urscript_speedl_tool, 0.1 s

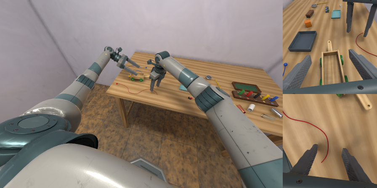R 107 551 551, -6 100 6, 73 0 69, 65. L -37 493 702, 84 53 -13, -15 -1 -99, 100. Camera 589, 0 75 66, 100 0 0

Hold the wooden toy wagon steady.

speedl(in_tool([0.000, 0.000, 0.000, 0.00, 0.00, 0.00]), a=5) # right
rq_move(126) # right
speedl(in_tool([-0.003, 0.008, -0.001, 0.00, 0.00, 0.00]), a=5) # left
rq_move(56) # left
